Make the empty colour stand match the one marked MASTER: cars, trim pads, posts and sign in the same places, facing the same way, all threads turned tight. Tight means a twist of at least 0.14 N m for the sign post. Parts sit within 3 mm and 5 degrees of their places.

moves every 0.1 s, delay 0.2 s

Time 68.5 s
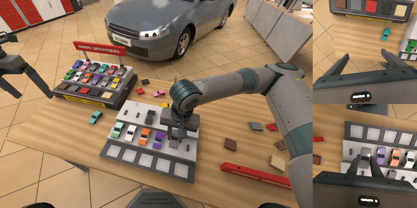C548 R518627311501600500404501527037e599563332 L369591345500600500600500499128e336545269 E500548

hold
hold
hold
hold
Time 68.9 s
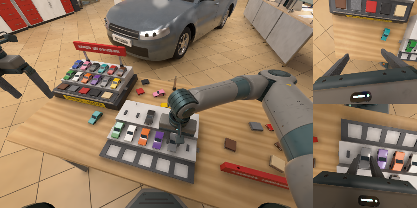C548 R517633311500600500404500527037e599568332 L369591345500600500600500499128e336545269 E500548

hold
R502499499
hold
hold
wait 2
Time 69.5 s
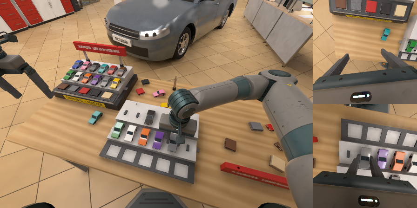C548 R517633311500600500404500527037e599568332 L369591345500600500600500499128e336545269 E500548

R501500499
R501501499
R501503499
R501505499
R501506499
R501507498
R501507498
